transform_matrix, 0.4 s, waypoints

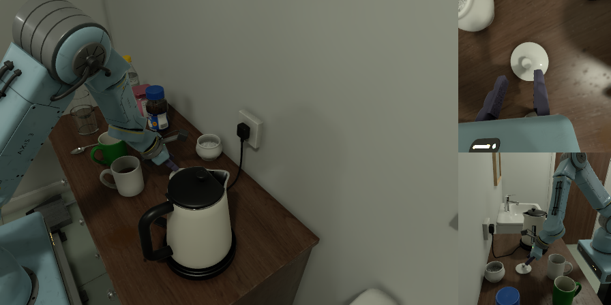R 537 123 71, 51 -13 -85, -25 -97 0, 42. Camera 269 -490 651, 47 62 -63, 81 -59 3
matrix: 0.821 -0.250 0.513 0.537 -0.213 -0.968 -0.130 0.123 0.529 -0.003 -0.848 0.071; gripper: 0.042

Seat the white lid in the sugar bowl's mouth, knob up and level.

matrix: 0.821 -0.250 0.513 0.552 -0.213 -0.968 -0.130 0.123 0.529 -0.003 -0.849 0.043
